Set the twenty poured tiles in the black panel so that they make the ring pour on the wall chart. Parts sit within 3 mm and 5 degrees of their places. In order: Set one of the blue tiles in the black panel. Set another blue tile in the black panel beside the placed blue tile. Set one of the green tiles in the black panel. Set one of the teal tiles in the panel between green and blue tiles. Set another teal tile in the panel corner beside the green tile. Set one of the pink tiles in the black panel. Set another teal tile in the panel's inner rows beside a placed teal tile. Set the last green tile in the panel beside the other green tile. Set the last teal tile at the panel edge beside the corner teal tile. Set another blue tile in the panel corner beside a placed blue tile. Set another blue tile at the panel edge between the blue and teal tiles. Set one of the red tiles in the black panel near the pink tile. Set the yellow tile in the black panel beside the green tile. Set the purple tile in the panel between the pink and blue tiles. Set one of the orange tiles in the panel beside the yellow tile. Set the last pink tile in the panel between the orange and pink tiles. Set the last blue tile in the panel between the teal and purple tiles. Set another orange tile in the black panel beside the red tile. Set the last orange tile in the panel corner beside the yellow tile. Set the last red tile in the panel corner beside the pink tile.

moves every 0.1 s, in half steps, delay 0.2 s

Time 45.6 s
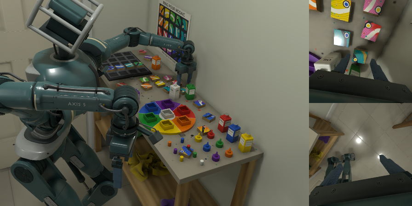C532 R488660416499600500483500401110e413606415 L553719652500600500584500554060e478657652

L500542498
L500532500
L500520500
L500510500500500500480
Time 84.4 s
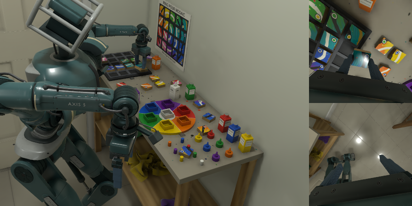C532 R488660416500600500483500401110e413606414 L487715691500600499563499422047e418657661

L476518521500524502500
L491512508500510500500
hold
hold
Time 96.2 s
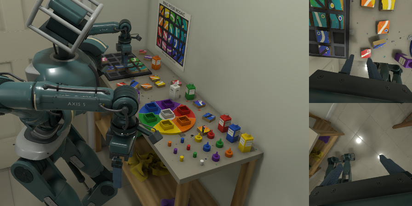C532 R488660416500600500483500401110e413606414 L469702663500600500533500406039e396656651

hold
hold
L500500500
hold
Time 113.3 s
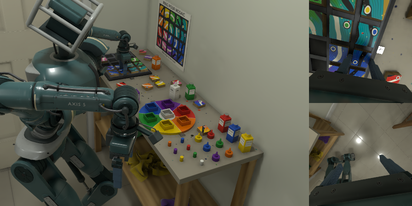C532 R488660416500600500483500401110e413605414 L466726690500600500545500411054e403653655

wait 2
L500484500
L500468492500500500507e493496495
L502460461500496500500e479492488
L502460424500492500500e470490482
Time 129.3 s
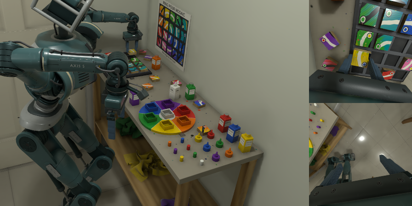C532 R478660464500600500485500401110e403606461 L474718746500600499410500457047e410653709

hold
hold
hold
hold
hold
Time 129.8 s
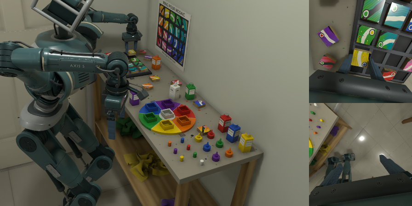C532 R478660464500600500485500401110e403606461 L474719747500600500410500455047e410653709

L500514500
L498526500
L498530500
L500524500
L500520500
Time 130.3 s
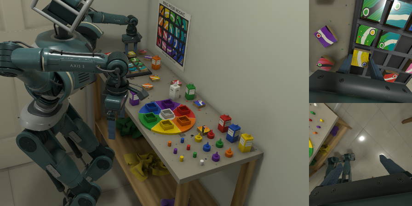C532 R478660464499600500485500401110e403606462 L474723747500600500410500455047e410653709

L500514500
L500508500
L500502500498502500510
L500502500498502500506
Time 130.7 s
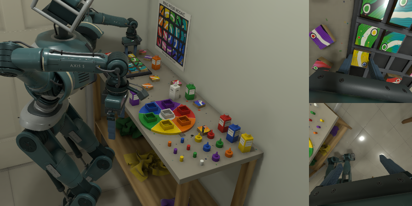C532 R478660464500600500485500401110e403606462 L474726747500600500410500455047e411654710

L500502500500500500500
hold
hold
hold
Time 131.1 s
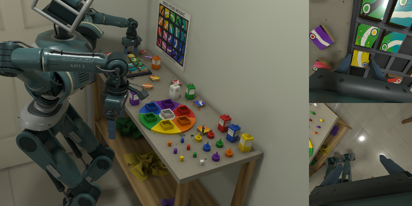C532 R478660464500600500485500401110e403606462 L474726747500600500410500456053e411654710

L500484502
L507470503502504502507e500502500
L534460505507528503500e521504504
L564460511511554504500e546504507
L585472517517572505500e567504508
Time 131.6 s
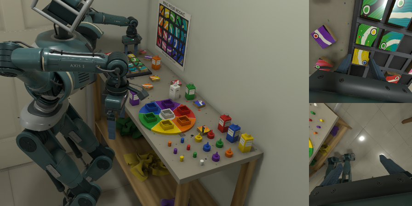C532 R478660464500600500485500401110e403606462 L475722747500600501409500459058e413654710

L594488519519580504500
L592498518518576500500
L577506515516562497500
L553512509511544496500
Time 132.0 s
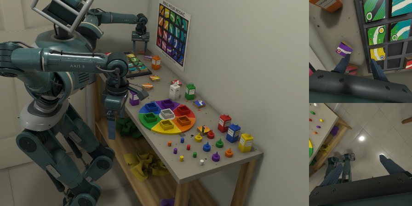C532 R478660464499600500485500401110e403606462 L493717751501599513401500512060e427655711

L530514506508526498500
L513510501
L504504499500502500500
L500500500
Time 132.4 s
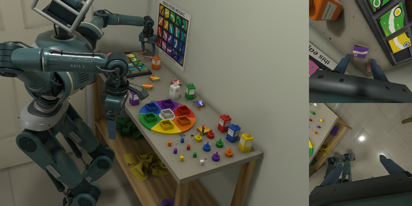C532 R478660464500600500485500401110e403606462 L503719753508598519408500539060e432656711

hold
hold
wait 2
L498518500
L498536500500498500500
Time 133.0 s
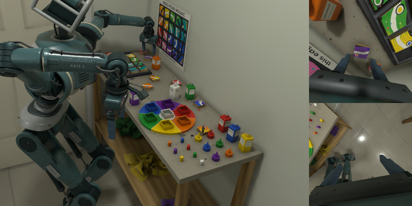C532 R478660464500600500485500401110e403606462 L503720753508598519408500539060e432656711

L500540500
L502532498
L500520500
L498510500500500500480
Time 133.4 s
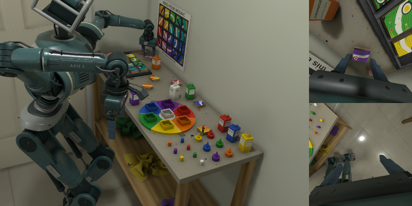C532 R478660464499600500485500401110e403606462 L503726753508598519408500538060e433656711

L500504500
hold
hold
hold
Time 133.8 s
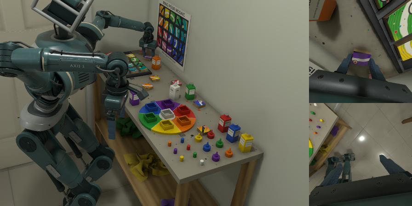C532 R478660464500600500485500401110e403606462 L503728753508598519408500538048e434656711

L500500500500500500492
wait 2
L500486500
L498470498500496498500
L479454488500478498500
L458444476500456500500
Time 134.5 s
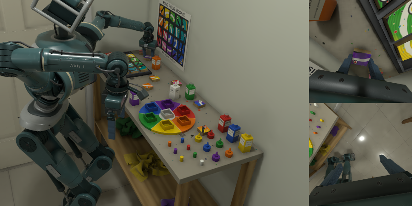C532 R478660464499600500485500401110e403606462 L503726753508598519408500538047e432656711

L439452464500436500500e439492501
L425468454500422500500e438496499
L418480452500416500500e436498495
L416486450500412500500
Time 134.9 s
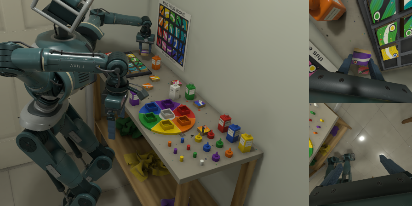C532 R478660464499600500485500401110e403606462 L493716747501598521400501502047e420654711

L418490450498412500500
L418494448498412500500
L417498446498412500500e442494486
L417500446500412500500e439498482
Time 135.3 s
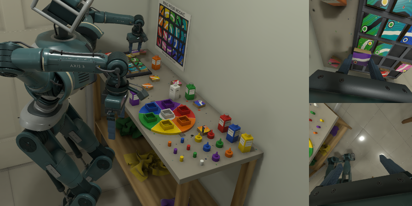C532 R478660464499600500485500401110e403606462 L475713736488598517419500442047e408652709

L419502445500412500500e436500479
L421502447500412500500e435500475
L421506447498414498500e434496469
L424510448498416498500e431500463
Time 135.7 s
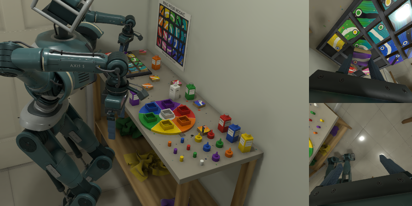C532 R478660464500600500485500401110e403605461 L458713724480598507471501404047e394652704

L431514453500422500500e439502464
L445516460500436500500e448504466
L464518473500458500500
L478518484498476500500
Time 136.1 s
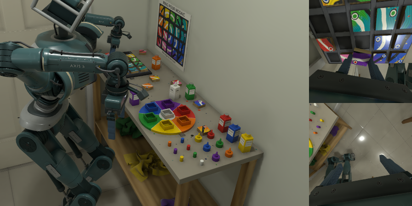C532 R478660464500600500485500401110e403605461 L442716714480598494529500404047e380652696

L491512494500488500500
L498504498500496500500
hold
hold
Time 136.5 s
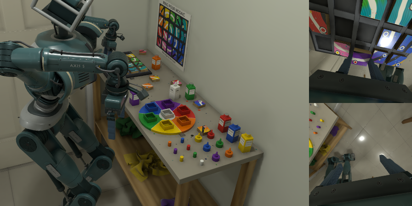C532 R478660464500600500485500401110e403605461 L438719711482598491545500411047e378652694

hold
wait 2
L500510502
L498522502
L498526500
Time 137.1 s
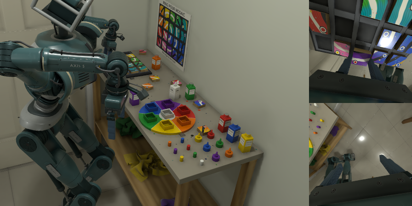C532 R478660464500600500485500401110e403605461 L438719711481598491544500410047e378652695

L500524500
L500520500
L500514500
L500508500
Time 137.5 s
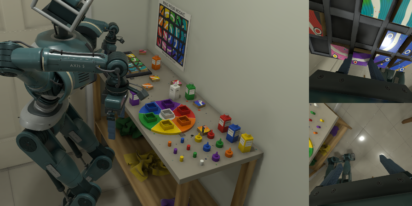C532 R478660464500600500485500401110e403605461 L438725711481598491544500410047e379653695

L500504500500500500510
L500502500500500500506
hold
hold
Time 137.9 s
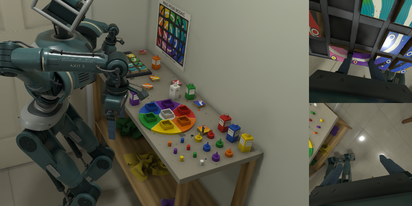C532 R478660464500600500485500401110e403605461 L438726711481598490544500410056e379653695

hold
hold
L502484500e495502497
L508468498500500500507
L538460486502500498500
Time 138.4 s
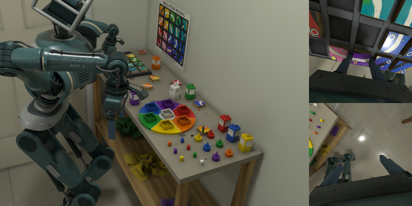C532 R478660464499600500485500401110e403606462 L438725711482598490544500410053e379653695

L575460470503500495500e543502530
L604470458503502493500e566514543
L617480453502502491500e586512548
L623488452504500491500e600508547
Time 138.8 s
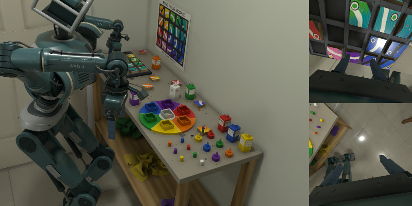C532 R478660464500600500485500401110e403606462 L452716705484598492544500410060e387654701

L623494452504500491500e609510541
L623498452504500489500e611508532
L623500452504502489500e615506523
L623504452504502491500
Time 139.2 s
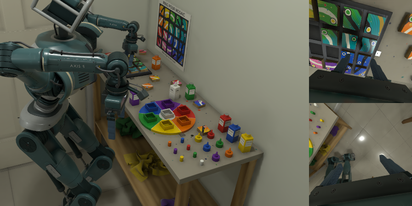C532 R478660464500600500485500401110e403606462 L479714695491599496543500410060e410656709

L621510452504500491500
L606516458504500491500
L589518465502502491500
L559518478501502494500
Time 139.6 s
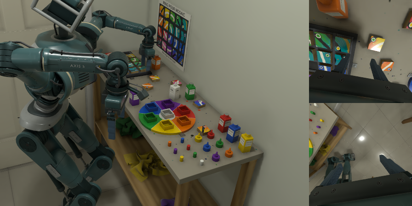C532 R479660464499600500485500401110e403606462 L504716685497600499543500410060e435656710

L532518487501500496500
L511512496
hold
hold
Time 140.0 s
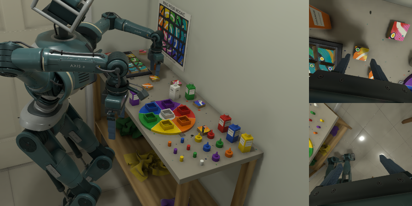C532 R478660464500600500485500401110e403606462 L513720682500600500543500410060e443657709

hold
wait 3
L500520500
L498538500
L498540502
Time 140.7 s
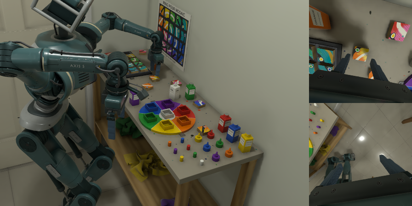C532 R478660464500600500485500401110e403606462 L512720682500600500543500410060e443657709

L500530502
L500520500
L500512498500500500480
hold
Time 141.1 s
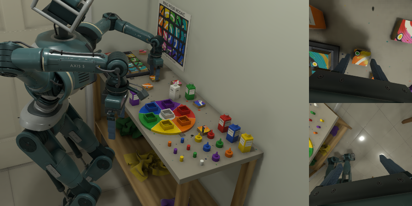C532 R478660464500600500485500401110e403606462 L512728682500600500543500410060e444658709

hold
hold
hold
hold
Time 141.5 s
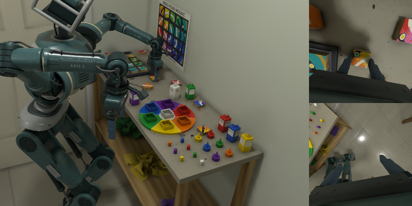C532 R478660464500600500485500401110e403606462 L512729682500600500543500410047e444658709

L500500500500500500492
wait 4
L500484500
L497466505
L478448523
L457440548
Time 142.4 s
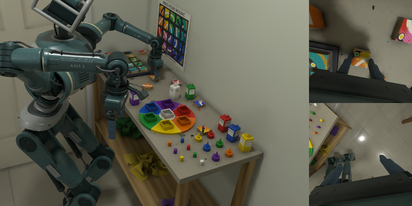C532 R478660464499600500485500401110e403606462 L512725682500600500543500410047e443657709

L434448573
L418464589e395498508
L412478596e394504502
L408486599500498502500e402504492
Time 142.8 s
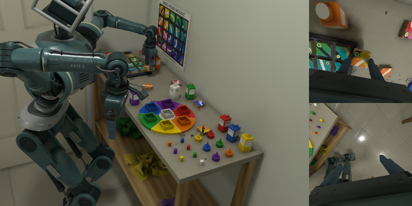C532 R478660464499600500485500401110e403606462 L499715696500600500543499410047e425656711

L408494599e409498486
L410498598e419500482
L410502598502498500500
L412508596
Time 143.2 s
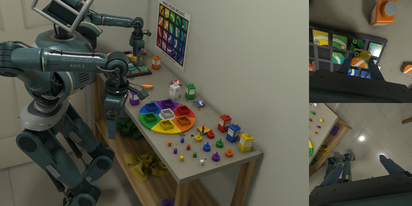C532 R478660464500600500485500401110e403606462 L480713717500600499543499410047e405656708

L420514586502500502500
L433518571e469504488
L457522548
L477520525
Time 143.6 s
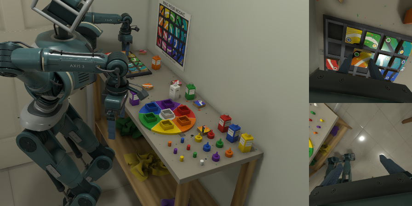C532 R478660464500600500485500401110e403606462 L463716736500600500544500410047e395656705

L492512510
hold
L500500500
hold
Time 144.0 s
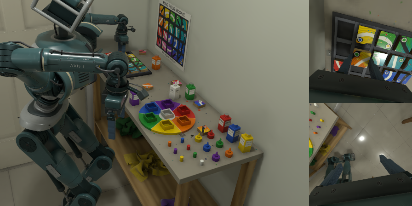C532 R478660464500600500485500401110e403606462 L459719739500600500544500410047e393656704

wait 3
L500514500500498500500
L500526500
L500530500
L500526500
L500518500
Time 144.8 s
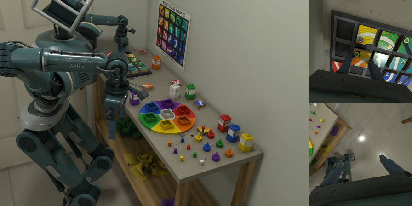C532 R478660464499600500485500401110e403606462 L459722739500600500545500411047e394657704

L500514500
hold
L500502500500500500510
L500502500500500500506
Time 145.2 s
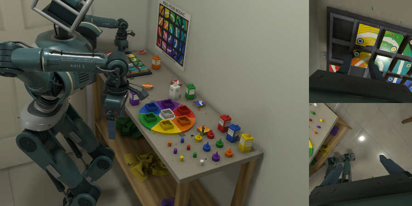C532 R478660464500600500485500401110e403606462 L459726739500600500545500411047e394657704

hold
hold
hold
hold
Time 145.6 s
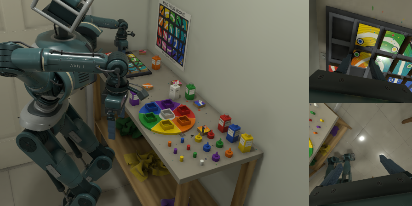C532 R478660464500600500485500401110e403606462 L459726739500600500545500411053e394657705

L500484500
L503468495500502500522e500500500
L524452479500514500500e507498505
L551444459500526500500e519496510
L574448442500538500500e541496518
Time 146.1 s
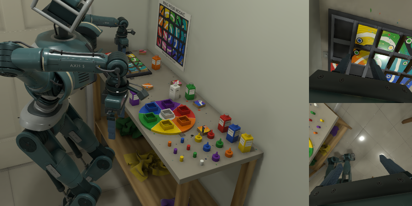C532 R478660464500600500485500401110e403606462 L461720737500600500541500409067e394657705

L587460429498546500500e555498521
L594472423498550500500
L596480421500550500500
L594486421500550500500
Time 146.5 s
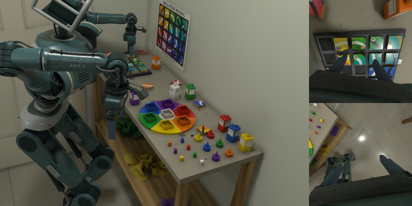C532 R478660464500600500485500401110e403605461 L479711723500600500510500400075e405656708

L594488421498550500500
L596492421498550500500
L598496420500552500500
L596498421500552500500
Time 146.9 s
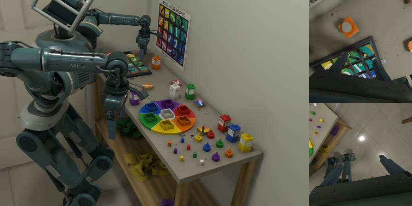C532 R478660464500600500485500401110e403605461 L499708706500600500472500404075e425655711

L596500421500552500500
L596504421500550498500
L596508421500550498500
L594512423500550500500
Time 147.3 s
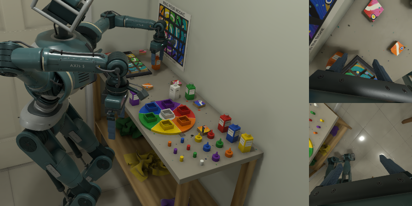C532 R478660464500600500485500401110e403605461 L520708689499600500438500422075e448656708

L591520426500548500500e598504453
L573534438500540498500e577504457
L552544456500528498500e550506467
L527542480500514500500e527514480
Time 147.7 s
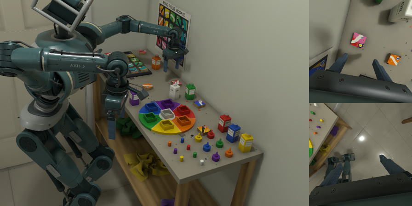C532 R479660464499600500485500401110e403606462 L539712673500600500415500448075e468658698

L509532494e505508495
L500518502500500498500
L498506500
hold
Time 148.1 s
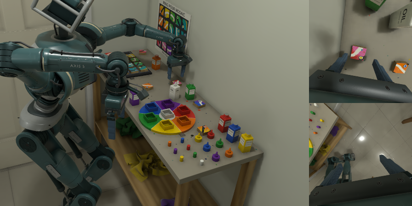C532 R478660464499600500485500401110e403606462 L542719671500600500412500453075e472660696

hold
hold
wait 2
L500518502
L501536504
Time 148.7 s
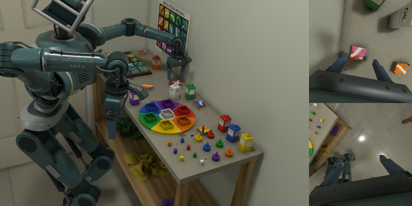C532 R478660464500600500485500401110e403606462 L542720670500600500412500453075e472660696

L500540502
L500532500
L500522500
L500512500500500500465
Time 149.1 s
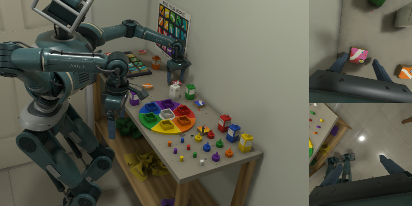C532 R478660464499600500485500401110e403606462 L542727671500600500412500453075e472662695

hold
hold
hold
hold
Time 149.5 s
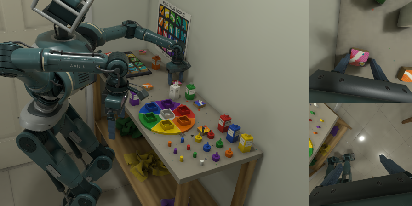C532 R478660464500600500485500401110e403606462 L542728671500600500412500453051e472662695

hold
hold
L500500500500500500492
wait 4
L500486500
L496468503
L477448515
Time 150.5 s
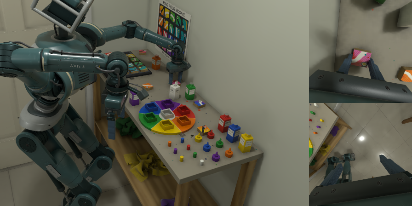C532 R478660464499600500485500401110e403606462 L542728671500600500412500453047e472662695

L450440533
L423448551
L404462561
L397474566
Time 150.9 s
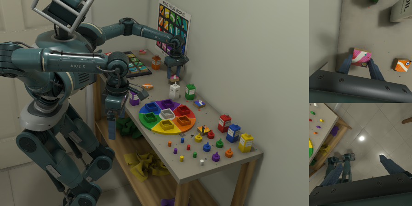C532 R478660464499600500485500401110e403606462 L535717676501600500412501453047e461659702

L393482567498502502500
L392486568
L392490570
L392494570
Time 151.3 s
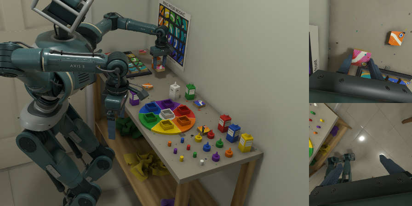C532 R478660464499600500485500401110e403606462 L513712690500600500411500454047e437656710

L394496569500502500500e385496497
L394496569e389498486
L392500570e395496479
L392504570500500502500e398498472
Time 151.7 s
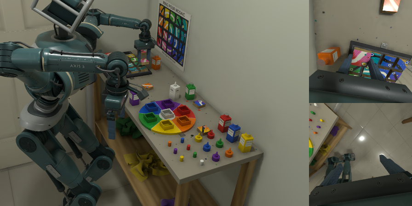C532 R478660464500600500485500401110e403606462 L489711705501600500411500455047e411655710

L394506569e410498468
L394510569502502502500e415496463
L395514567e429498464
L406518560e440502466
